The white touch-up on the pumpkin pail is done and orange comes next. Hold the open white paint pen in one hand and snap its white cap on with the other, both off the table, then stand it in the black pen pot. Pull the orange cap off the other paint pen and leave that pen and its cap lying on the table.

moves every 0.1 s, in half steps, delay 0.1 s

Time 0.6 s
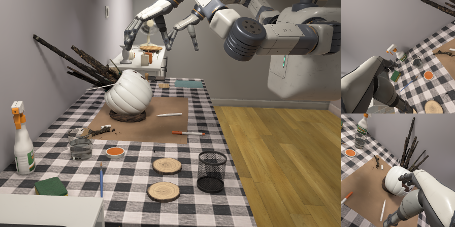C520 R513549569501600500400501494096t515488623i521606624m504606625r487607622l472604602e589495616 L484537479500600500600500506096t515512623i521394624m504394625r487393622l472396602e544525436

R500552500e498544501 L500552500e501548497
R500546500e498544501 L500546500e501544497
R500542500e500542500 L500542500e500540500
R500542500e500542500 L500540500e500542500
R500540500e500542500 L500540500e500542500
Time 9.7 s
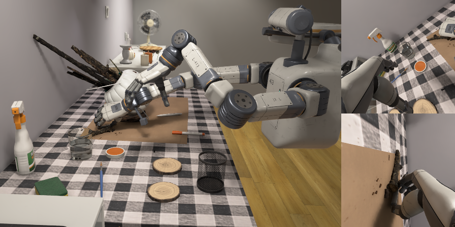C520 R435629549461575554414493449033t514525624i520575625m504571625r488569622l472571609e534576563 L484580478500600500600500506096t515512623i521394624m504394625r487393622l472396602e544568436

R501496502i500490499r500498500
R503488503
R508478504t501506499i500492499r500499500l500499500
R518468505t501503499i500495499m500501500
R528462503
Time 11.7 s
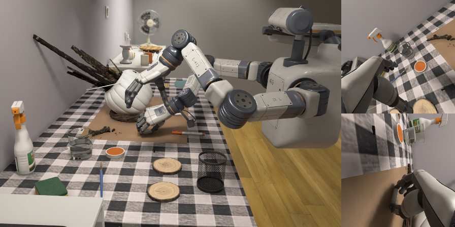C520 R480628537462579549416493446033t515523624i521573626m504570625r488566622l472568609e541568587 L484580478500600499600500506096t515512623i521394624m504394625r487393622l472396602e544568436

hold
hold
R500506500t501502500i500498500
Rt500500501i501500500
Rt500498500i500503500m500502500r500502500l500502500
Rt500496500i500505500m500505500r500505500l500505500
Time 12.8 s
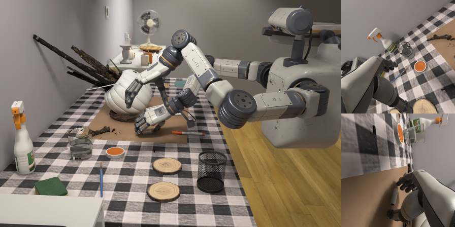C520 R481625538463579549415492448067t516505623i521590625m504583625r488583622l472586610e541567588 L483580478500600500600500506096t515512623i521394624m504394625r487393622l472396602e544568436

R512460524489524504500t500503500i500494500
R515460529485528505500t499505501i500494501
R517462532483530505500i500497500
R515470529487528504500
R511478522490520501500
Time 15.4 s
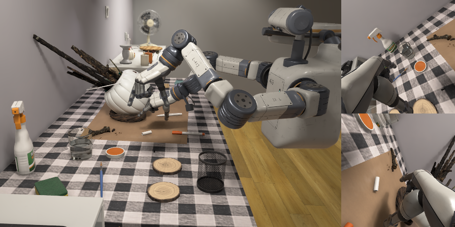C520 R485615546473585545405482476071t515489623i515606624m506543579r489540569l479538564e545564594 L483580478500600500600500506072t515512623i515395624m507456574r490460566l479461560e544568436

Rm500500495
Rr501500498
Rr500500499l500501499
hold
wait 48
R502500506498506501500t500513501i500486502 L500506506500504500500t500492501i500513501
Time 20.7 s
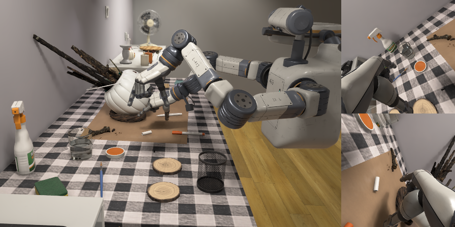C520 R485615546473585545405482476071t515488623i515606624m506543574r490540566l478539560e545564594 L483580478500600500600500506072t515512623i515395624m507456574r490460566l479461560e544568436

R506502513494510502500t500516500i500482498 L499512515500508500500t500488501i500517499
R509504522490518503500t500515498i500484496 L498520526500514500500t500487501i500515496
R512504532487526504500t500511493i500487486 L497528537500518500500t500489498i500514485
R515506535485528505500t501512485i501489485 L496532541501520502500t500489492i501512485
R517508539483530505500t500510485i501489488 L497534543501522502500t501486483i501511488
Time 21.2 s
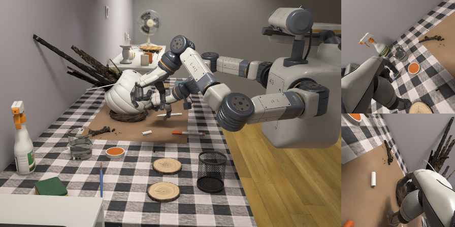C520 R489616552478588541403477496037t516510618i515580613m506543574r490540566l478539560e547566597 L483586486499600500600501493041t515494622i516420612m507456574r490460566l479461560e544571438

R517506539483532505500t501511489i502490495 L497534543501524502500i501510495
R515506539483532505500t501511495i501491499 L496534545502524499500t501490489i501509499
R517508539485532505500t501510499i500495500 L495534544502524499500t500490496i500505500
R517508539484532503500t500503500i500496500 L495536544501524502500t500492499i500501500
R517506539482532504500 L497534543501522502500t500494498i501508497m500500499r500500498l500500499
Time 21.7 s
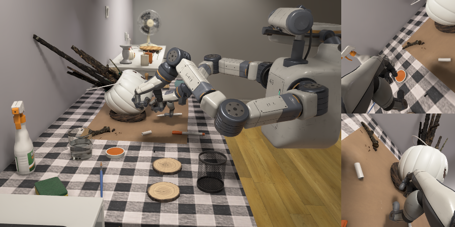C520 R494618563485594531409475532017t517524607i517568608m506543574r490540566l478539560e551568602 L482596499499600500595501468018t516477607i517431608m507456574r490460566l479461560e543577443

R517506539483530505500t500499500 L497534543501522502500t500501500i500501500m499500500r500500499l500500499
R517506539483530505500t500502500 L495534544501524502500t500499500l500500501
R517506539485530505500t500500499i500498499l501500499 L495534544502524499500t500498500i500502500l501500500
R517508539485532505500t501503498i501496498m500500498r500500498l501500498 L496534541502522499500t501488496i502512495m500500498r500499498l500500498
R517508539485532505500t501502500i500501500m500501500r500500499l501500500 L497534543501522502500t501497499i501503499m501500500r500500501l500500499
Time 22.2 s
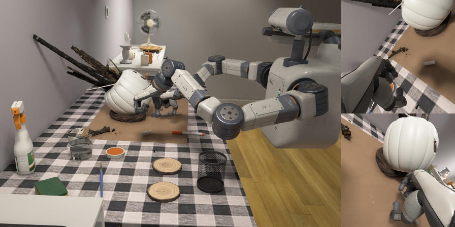C520 R499620574487597520424477561014t517525606i518565607m506543573r490540565l479539559e557570608 L481606511499600501586502448007t517470605i518440605m506456573r490459564l479461558e542582449

R517506539483530505500i500502501r500500501 L497534543501522502500t500501501i499496501r500500501l500500501
R517506539482530504500m500500501r500500501 L497534543501522502500t500505502m500500502
R517506539482530504500 L497534543501524502500
R517506541485532505500 L496534545502524499500
R519508540485532505500 L496534545502524499500
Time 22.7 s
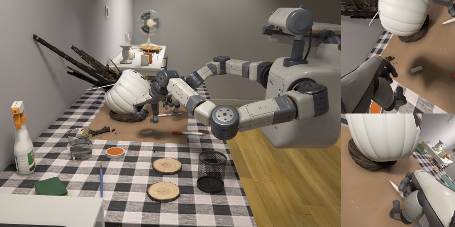C520 R503622583486599509444485582014t518527607i517568608m506544574r490540566l479539560e564571613 L480614522499600502574502432014t517474606i517433607m506456574r490460566l479461560e541585457

R518508536485530505500 L497534543501522502500
R516508537483530505500 L496534541501522502500
R515506535485528505500 L498530539501520502500
R513504527489522504500 L499522530501516502500e500496525
R507504517492514501500 L500514519501510502500e498492513
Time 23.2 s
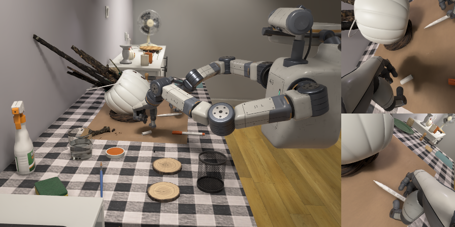C520 R508624592483598499469496595014t518527607i517568608m506544574r490540566l479539560e572571617 L479623533498600502559503419014t517474606i517433607m506456574r490460566l479461560e541586467

R502502508 L499506509
R501500502500502500500
hold
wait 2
R500500500
R499506503 L498506501
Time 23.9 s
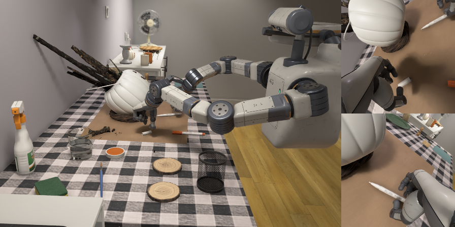C520 R508624593483598498471497596014t518527607i517568608m506544574r490540566l479539560e572571617 L479623534497600503558504419014t517474606i517433607m506456574r490460566l479461560e541585467

R499514509 L495514504
R496524514 L493524504e497496509
R497532516 L492532507e497494511
R498534513 L493532504e499498509
R498530507 L497528503e500502506
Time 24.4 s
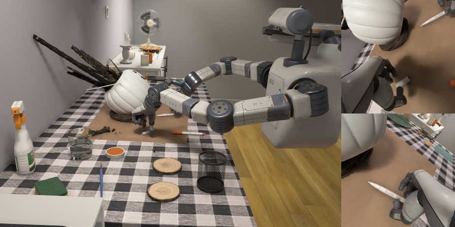C520 R507630596483598498471497596014t518527607i517568608m506544574r490540566l479539560e573573617 L477629535498600503558503419014t517474606i517433607m506456574r490460566l479461560e541585470

R500526500 L500524500e499504503
R500520500 L500520500e500502500
R500516500 L499512498
Rt500498502
R501514502 L498506501499500498500
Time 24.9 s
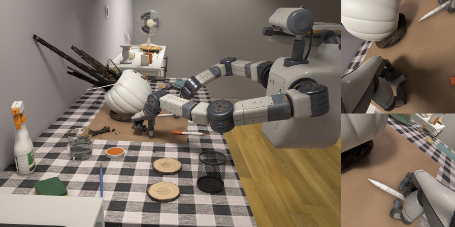C520 R507633596482598498471497596013t517528605i517568608m506544574r490540566l479539560e573573617 L477634535497600503558504419014t517474606i517433607m506456574r490460566l479461560e541585470

Lt500500501
L498504501
Rt500497503
R501510502i499500500 L498502501t499500501
R501502502 L500496500
R502498499t500503502i500495500 L500494500t500495500i501505500
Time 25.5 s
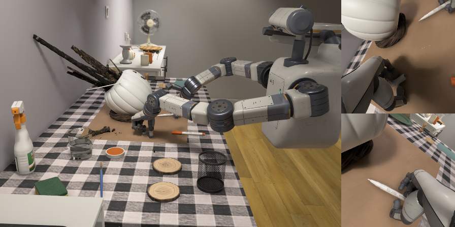C520 R507633596482598498471497596014t517527606i517568608m506543574r490540566l479539560e573573617 L477634535498600503558503419014t518474607i517433607m506456574r490460566l479461560e541585470

R502498499t500504501
Rt500504500i501495500
Rt500503499i501495500 Li500505500
Rt500502499i501495500 Lt500499500i500505500
Rt500498500i501495500 Lt500503500
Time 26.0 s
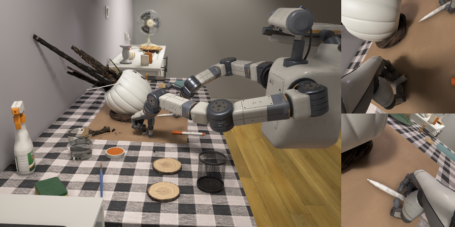C520 R507633596483598498471497596006t518531606i518560608m506543574r490540566l479539560e573573617 L477633535498600503558503419005t518468606i518440608m506456574r490460566l479461560e541584470

Rt499496500i500495500 Li501505500
Rt500496500i500495500 L500500500i501505500
Rt500498500i500495500 Li501505500
Ri501495500 Lt500501500i500505500
Rt500503500i500498499 Lt500498499i500501499
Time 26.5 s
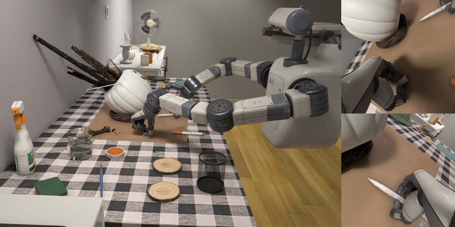C520 R507633596483598498471497596006t517528606i519554608m506543574r490540566l479539560e573573617 L477633535498600503558503419006t518472606i519445608m506456574r490460566l479461560e541584470

Rt501506498i501497497m500500498r500500497l500500498 Lt500495499i500502498m500500498r500500498l500500498
Rt501508497i501496496m500500497 Lt500493497i501504496m500500497r500500497
Ri501495497r500500497l500500497 Lt500494498i501506496l501500497
Rt500505498i501493497m500500497r500500497l501500497 Lm500500497r500500497l501499497
Ri501493497m500500497r500500497 Lt500497498m500500497r500500497
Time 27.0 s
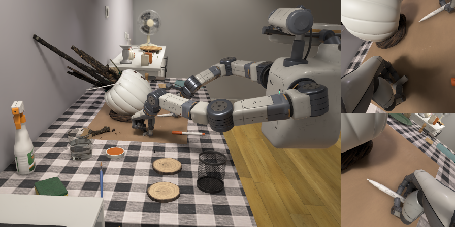C520 R507633596483598498471497596001t518533606i519554608m506543571r490540563l479540557e573573617 L477633535498600503558503419003t518468607i518443609m506456571r490460563l479461557e541584470

Rm500500497r500500497l501501498 Lm500500497l501499498
Rm500500497r500500497l500500498 Lt500497497m500500497r500500497l500500498
hold
R500498500t500505497i502489494m500500497r500501497l500500498 L500498500t500495496i502511493m500500497r500499497l500500498e497490497
R500490500t500506496m500500497l500501498 L500492500t500494496m500500497r500499497l500499498e496486495
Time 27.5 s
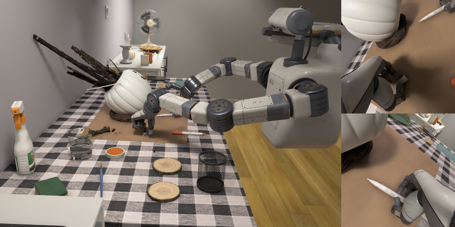C520 R507633596483598498471497596001t518533607i519555608m507544567r490540559l479540554e573573617 L477633535498600503558503419004t518468607i518443609m506456567r490460559l479460554e541584469

R500476500i502489493m500500497 L500484500m500500497l500499498e494482496
R499462498i501490494m500501498r499501499l500501499 L501474502m500499497r500499498e496474493
R503458491497500499500 L500466500
R509462476493500498500 L500466500r499499499l500499499
R518468457488498495500m500501499r500501499l500501499 L505466496503502501500
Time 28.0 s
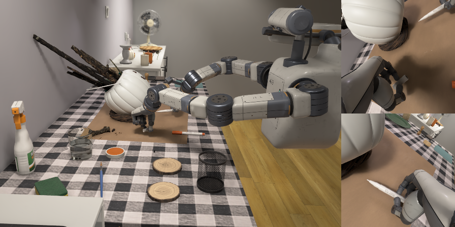C520 R508624595483599497471498596001t518534607i519554609m507544563r490541557l478541552e573571618 L477626535498600503558503419004t518468607i518443609m506455563r490458557l478459552e540578468

R525476435483498493500 L510468493508504504500
R530480423480498490500 L515472487513504506500
R533484420478498490500 L522478484515504508500
R533486420478498490500 L527478481518504509500
R533486418478498490500 L529478480520506510500
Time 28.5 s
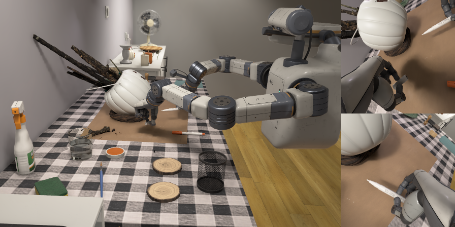C520 R516618573491597478470519593001t518534607i519554609m507545562r490542556l478542551e568570615 L482618532492599515554517418004t518468607i518443609m506455563r490458556l478458551e540580454

R533486418476496491500e472490484 L529480480520506510500e517514436
R534486418476496491500 L531480479520506510500
R533484418478498490500 L531482479520506508500
R531486419478498490500 L528484483518506509500
R526488429480498490500 L526486490515506508500
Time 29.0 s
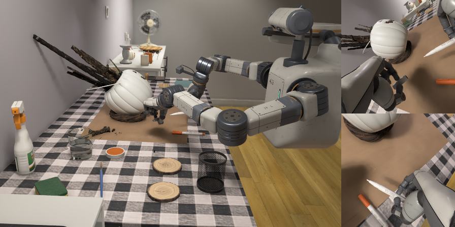C520 R525614552499592460470538587001t518534607i519554609m507545562r490542556l478542551e559569609 L489613528485594532548535420004t518468607i518443609m506455563r490458556l478458551e546584438

R511492444485498492500 L526492496509504503500
R500494460490498495500 L521496500504502501500
R493498479 L514498504
R491500492 L508500504500500500500
R495500497
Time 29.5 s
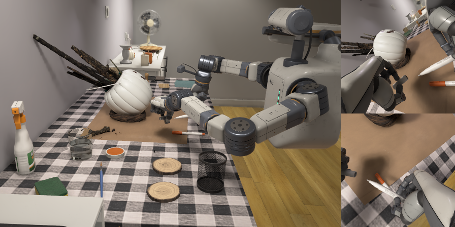C520 R526612540504587451471548583001t518534607i519554609m507545562r490542556l478542551e554569605 L495611528483591538545541421004t518468607i518443609m506455563r490458556l478458551e548586434

hold
hold
Lt499494495r500499500
hold
R498498501
hold
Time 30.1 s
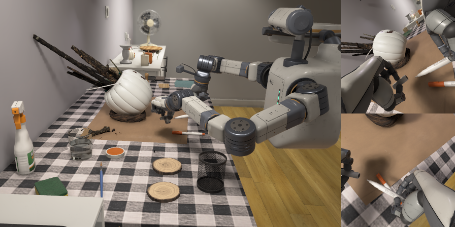C520 R526612540504587451471548583001t518534607i519554609m507545562r490542556l478542551e554569605 L495611528483591538545541421004t518468607i518443609m506455563r490457556l478458551e548586434

hold
hold
R497494503498496501500 L501496502500504500500
R494488506499492503500 L501492504502508499500
R490482509499488503500 L501488504502514499500
R488478510497484503500 L504488505503518497500
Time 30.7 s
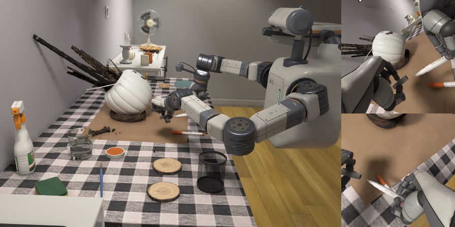C520 R525610541505587450467548581001t518534607i519554609m507545562r490542556l478542551e555568606 L495610528485591539542542419004t518468607i518443609m506455563r490457556l478458551e548586435

R490478509496484501500 L504488505503516497500
R494484506498488501500 L503492503502510499500
L501496502
R498498501 L500500500500502500500
L500500500
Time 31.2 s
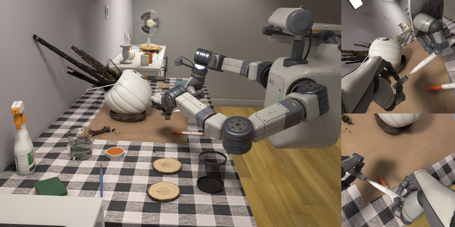C520 R523606542509586449459549576001t518534607i519554609m507545562r490542556l478542551e557567607 L496608529490590542534543416004t518468607i518443609m506455563r490457556l478458551e547586437

R500500500
hold
R498502501 L501500502500502500500
R496502499500498500500 L503500503501504497500
R492502496 L508498504
R490502495 L510498505
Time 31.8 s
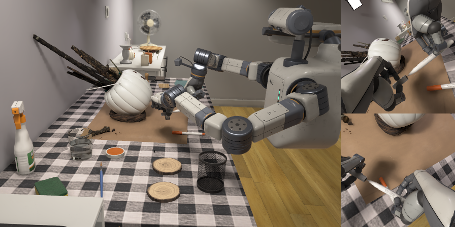C520 R522606542509586449458549576001t518534607i519554609m507545562r490542556l478542551e556567607 L497608530492590543533543416004t518468607i518443609m506455563r490457556l478458551e547587437

R490502495 L510500505
R492502494 L508500506
R492500494 L508500504
R490500495 L510498505
R492500496 L508498504
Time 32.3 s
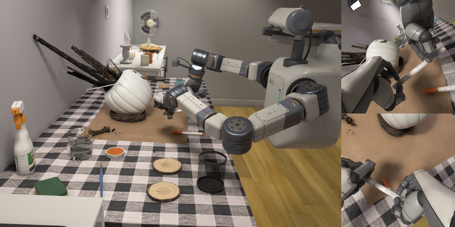C520 R520607541510586450458549576001t518534607i519554609m507545562r490542556l478542551e554568605 L499607531491590542533543416004t517468607i518443609m506455563r490457556l478458551e547587437

R495500497t499506496r500501499 L505500503
R495500497499500503500
hold
hold
L500502500t499493495i503514491
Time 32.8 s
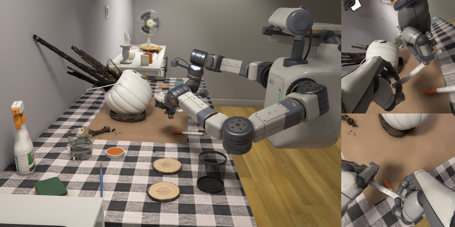C520 R519607540509586449458549576001t516534607i519554609m507545562r490543555l478542551e554568605 L499607531491590542533543416003t517467607i518443609m506455563r490457556l478458551e547586437

L495502497t500488493i504518487
L492502494t500488492i504519486
L489504493
L489504493t500487492i504518487
L492502496
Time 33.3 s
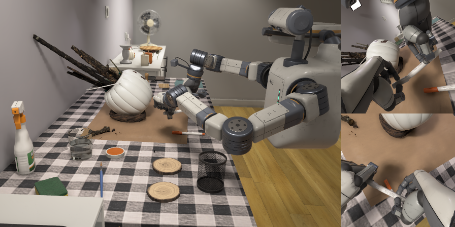C520 R519607540509586449458549576001t517534607i519554609m507545562r490543555l478542551e554568605 L497608530492590542532543416003t517467607i519443609m506455563r490457556l478458551e547587437

hold
hold
L500500500
hold
hold
R502502499499502503500 L500500500501498497500
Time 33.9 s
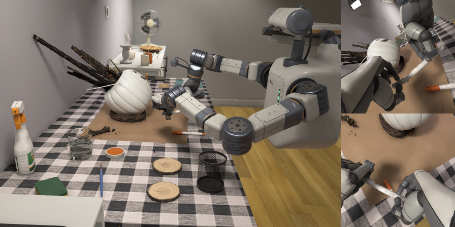C520 R519607540509586449457549576001t517534607i519554609m507545562r490543555l478542551e554568605 L497608530492590542533543416003t517467607i518443609m506455563r490457556l478458551e547587437

R502502499497504505500 L500498500503498495500
R504504499496506508500 L499498498504496492500
R503504497495506510500 L499498498504494492500e501496496
R503504497495506510500 L499498498504496492500
R502502499496504508500 L499498498503496495500
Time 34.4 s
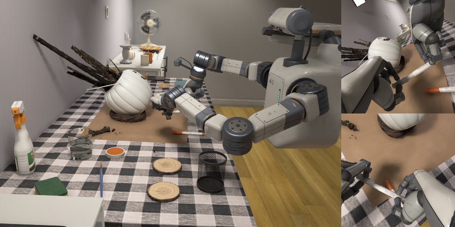C520 R519608539499584446458549576001t517534607i519554609m507545562r490543555l478542551e556569607 L497607529496589545539543419003t517467607i518443609m506455563r490457556l478458551e547587437

L499500498501498497500
R500500500
L500500500
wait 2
Li504519486
R500502500 L500498500
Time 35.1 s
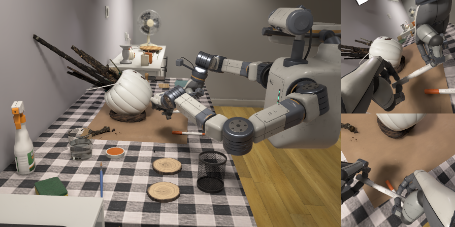C520 R519608539498584445457549576001t517534607i519554609m507545562r490543555l478542551e557569607 L497607529496589546539543419003t517467607i518443609m506455563r490457556l478458551e547587436

L502498499
R499502498500502500500 L503498501
R497500497 L503498501500498500500
R495500497 L505500503
R495500497 L505500503
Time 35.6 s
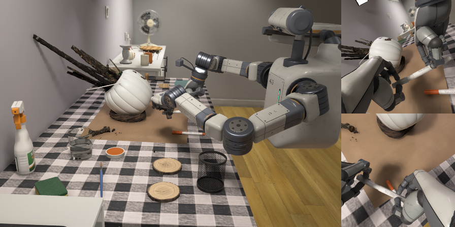C520 R519608539498584445458549577001t517534607i519554609m507545562r490543555l478542551e556569607 L498607529496589546540543419003t517467607i519443609m506455563r490457556l478458551e547587436

R494500496 L508500504
R492500496500500500500 L508500506
R492498496 L510502505
L511502507
hold
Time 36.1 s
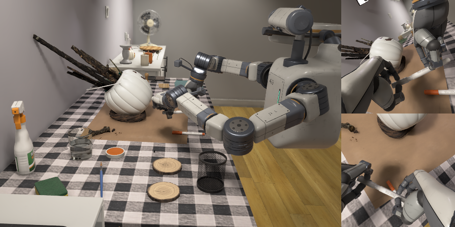C520 R518608539498584446458549577001t516534607i519554609m507545562r490543555l478542551e556569606 L498607529495589545540543419003t516467607i519443609m506455563r490457556l478458551e548587435

R495498497
hold
L506500506
R497500499 L504500505
R500500500 L501500502
R500500500499500503500t502505496i502489492 L500500500501500497500
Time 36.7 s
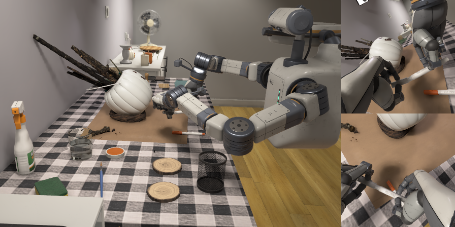C520 R518608539498584445458549577001t516534607i519554609m507545562r490543555l478542551e556569606 L498607529496589546540543419003t516467606i519443609m506455563r490457556l478458551e548587436

R502502499497500505500 L499500498504500494500
R502504499496498508500 L499500498505500490500
R501504502496498508500 L497500499505500490500
R501502502496500508500 L497500499505500490500
R500502500496500508500 L497502499504500492500t502488493
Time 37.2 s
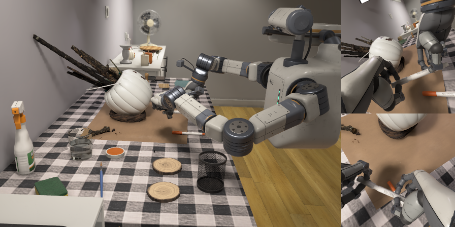C520 R518609539494582443455549575001t518533607i522554609m507545562r490543555l478542551e558570609 L498606529502587549543544421003t516467606i519443609m506455563r490457556l478458551e548588436

L497502499503500495500
L500500500
hold
hold
R500498500 L501500502497498503500
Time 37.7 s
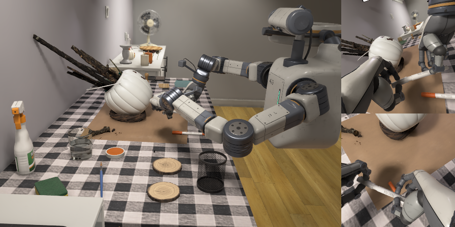C520 R518609539492581442454549575001t518533607i522554609m507545562r490543555l478542551e559570609 L498607529505586550545543422003t517467607i519443609m506455563r490457556l478458551e548588437

R500496500501500497500 L503498501496498508500
R497496499503500495500 L503498501496498508500
R497496497 L503500501496498508500
R497498497501500497500 L505500503
R495498497 L506500504
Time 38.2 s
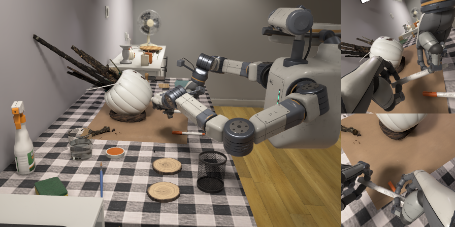C520 R518609539494582443456549575001t518533607i522554609m507545562r490543555l478542551e557570608 L498606529499588548543544421003t517467607i519443609m506455563r490457556l478458551e548587435

R495498497t501506496 L506502504
R495498497
L503502501
hold
L503502503
hold
Rt502509495i500485490m500500501r500500501 Lt503485492i505522482
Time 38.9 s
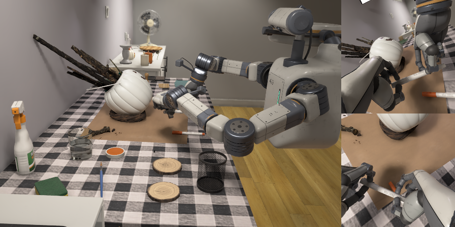C520 R517609538495582444456549575001t518534607i522554609m507545562r490543555l478542551e557570607 L499606530498588548543544421003t516467607i519443609m506455563r490457556l478458551e548587435

Rt503517489i501479482l501499501 Lt504479486i506526475
R497500499t504524483i504474476 Lt504478485i507527474
Lt504477485
Rt505526482i507473476
Rr500500499l500501499
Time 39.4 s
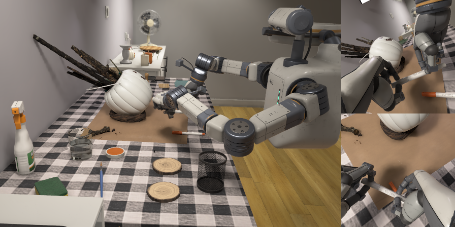C520 R517609538495582443456549575000t518534606i519554608m507545563r490543557l479541552e557570607 L499606530498588548543544421002t516467607i518443609m506455563r490457556l478458551e548587435

R496500499i507473477m500500499 L505500503
R493500498500502500500 L508500506
R488498495 L513502506
R486498494 L518502509e499492496
R483496493t505525482i507472475 L521502512
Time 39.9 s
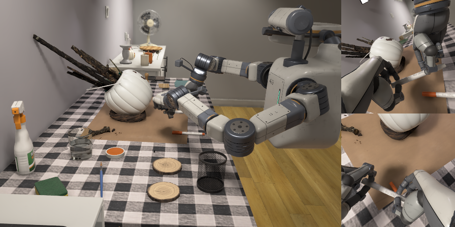C520 R516609538495583444456549575000t516535606i519554609m507545562r490543556l478542551e556570607 L499606529497588548544544422002t515466607i518442609m506455563r490457556l478458551e548586434

R480496492t505526481i507473476 L524502515t505476482i507527477
R480494490 L524504517
R482494491
hold
R490494495 L516506512t507479485
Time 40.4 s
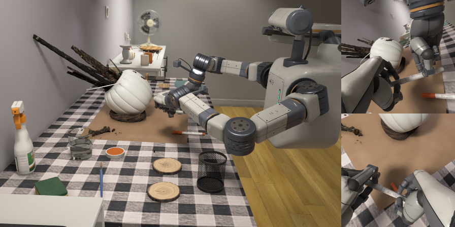C520 R515609537495583444457549576000t513536606i518555609m507545562r490543556l478542551e555570606 L500606530497588548544544422001t514464605i518441610m506455563r490457556l478458551e548586434

R495494497 L513506508
R498496501 L508506506
R501496502 L504504505
R500498500 L501504504
hold
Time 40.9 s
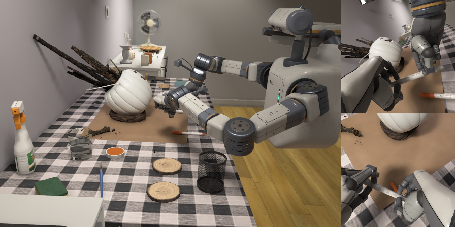C520 R516609538494582443456549575000t515536606i519555609m507545562r490543556l478542551e556570607 L500606530498588548543544421001t515465606i518441610m506455563r490457556l478458551e548586435

hold
hold
R500498500t506522484i507474479 L500502500t505481486i506526479
R503498501t505521486i506475481 L498500501t505483488i506525481
R503500503t505520487i506476482 L497500499t505484489i505524482
R503500503t504519488i505477483 L497500497t505485490i505523483
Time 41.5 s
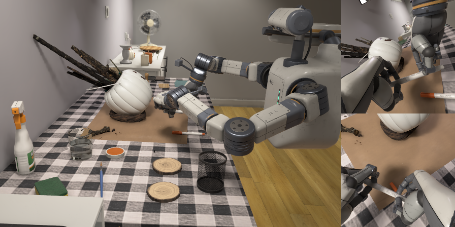C520 R516608538494582443456549575000t515535606i519555609m507545562r490543556l478542551e556570607 L500606530499588548543544421001t515465606i518441610m506455563r490457556l478458551e548586435

Rt504518488i505478483 Lt504486490i505522484
L495500497
Ri505479484 Lt504486491i504521485
Rt503517488
Rt502514492i503483489 Lt504487491
